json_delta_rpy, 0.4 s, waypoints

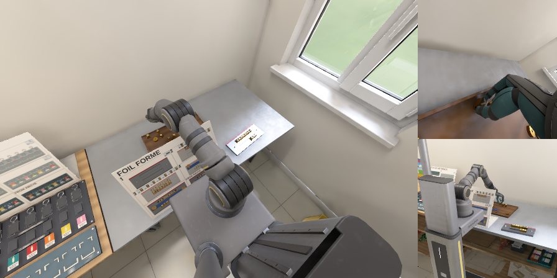R 609 -25 29, 0 0 -100, 44 -90 0, 6, tips 13 25 105, 13 51 106, 6 36 62. Base. Head -34 58. Camera -3 120 766, 44 -30 -84, -57 -82 0

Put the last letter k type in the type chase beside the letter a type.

{"arm": {"position": {"x": -0.7, "y": -0.6, "z": 17.4}, "rotation": {"roll": 0.0, "pitch": 0.0, "yaw": 0.3}, "grip": 0.00, "thumb": {"thumb_x": 0.0, "thumb_y": 6.3, "thumb_z": -1.4}, "index": {"index_x": 1.1, "index_y": -6.7, "index_z": -1.9}, "middle": {"middle_x": 0.0, "middle_y": 0.0, "middle_z": -4.1}}}
